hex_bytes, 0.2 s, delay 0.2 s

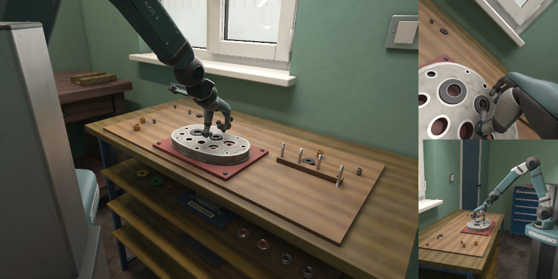R 26 324 749, 0 100 0, 75 0 66, 25, tips 16 19 108, 16 74 109, 6 43 74. Base. Camera 385, 0 41 91, 100 -1 0

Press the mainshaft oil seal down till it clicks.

802802813800800800CFB7F37C87FB8077F27F9800800800800800800
